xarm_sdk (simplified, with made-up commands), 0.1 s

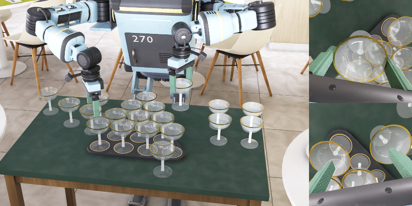R 502 -178 152, 1 0 -100, -86 -50 0, 106. L 434 161 241, 0 1 -100, 87 -50 -1, 91. Base. Camera 1906 310 960, -87 -15 -48, -17 99 -1
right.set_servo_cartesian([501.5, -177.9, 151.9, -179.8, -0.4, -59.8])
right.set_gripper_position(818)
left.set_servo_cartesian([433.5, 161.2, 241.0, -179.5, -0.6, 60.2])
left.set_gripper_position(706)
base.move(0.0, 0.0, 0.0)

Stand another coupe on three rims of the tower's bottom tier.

right.set_servo_cartesian([476.2, -193.3, 150.8, -179.9, -0.2, -59.8])
left.set_servo_cartesian([439.1, 115.5, 248.0, -179.7, -0.6, 60.3])
left.set_gripper_position(658)
